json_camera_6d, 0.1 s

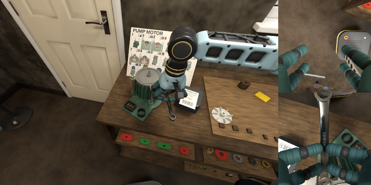R 107 24 469, 0 66 75, -100 4 -4, 3, tips 19 -10 109, 19 10 109, -19 10 109, -19 -10 109. L -427 117 319, 0 66 76, 99 -10 8, 56, tips 19 36 131, 19 -36 131, -19 -37 131, -19 36 131. Base. Head -7 49. Camera 558, 0 -66 -75
{"right": {"position": [0.107, 0.024, 0.469], "rotation": [0.051, 0.752, -0.658, -0.999, 0.037, -0.036], "gripper": 0.003, "thumb": [0.019, -0.010, 0.109], "index": [0.019, 0.010, 0.109], "middle": [-0.019, 0.010, 0.109], "ring": [-0.019, -0.010, 0.109]}, "left": {"position": [-0.427, 0.117, 0.319], "rotation": [-0.124, -0.749, 0.651, 0.992, -0.095, 0.080], "gripper": 0.056, "thumb": [0.019, 0.036, 0.131], "index": [0.019, -0.036, 0.131], "middle": [-0.019, -0.037, 0.131], "ring": [-0.019, 0.036, 0.131]}, "base": [0.000, 0.000, 0.000], "head": [-0.122, 0.850]}

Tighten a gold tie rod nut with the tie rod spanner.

{"right": {"position": [0.107, 0.023, 0.468], "rotation": [0.349, 0.705, -0.618, -0.937, 0.262, -0.231], "gripper": 0.000, "thumb": [0.019, -0.004, 0.105], "index": [0.018, 0.000, 0.100], "middle": [-0.020, -0.001, 0.101], "ring": [-0.020, 0.001, 0.099]}, "left": {"position": [-0.428, 0.117, 0.319], "rotation": [-0.124, -0.748, 0.652, 0.992, -0.096, 0.079], "gripper": 0.056, "thumb": [0.019, 0.036, 0.131], "index": [0.019, -0.037, 0.131], "middle": [-0.019, -0.037, 0.131], "ring": [-0.019, 0.036, 0.131]}, "base": [0.000, 0.000, 0.000], "head": [-0.124, 0.850]}
